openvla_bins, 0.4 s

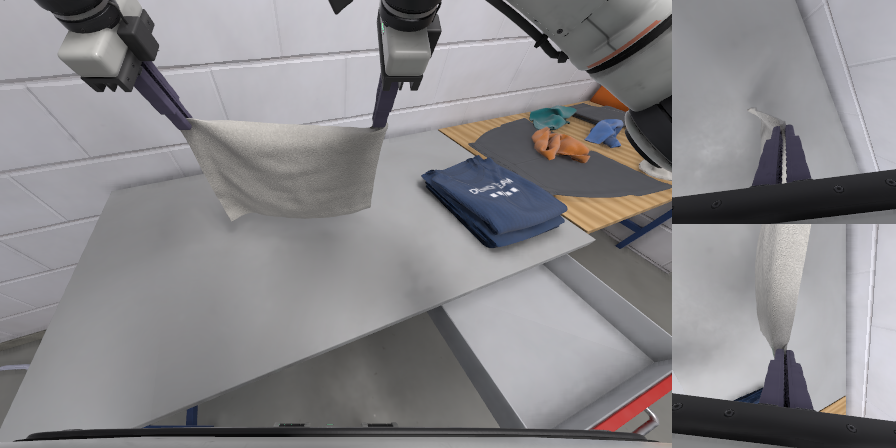R 83 -201 424, 0 29 96, -1 -96 29, 3. L -291 -198 425, -1 30 95, -1 -95 30, 6. Base. Head 0 48. Camera 1326, 0 -67 -74

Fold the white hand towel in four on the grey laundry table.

128 128 128 128 128 128 3 128 128 128 128 128 128 14 128 128 128 128 128
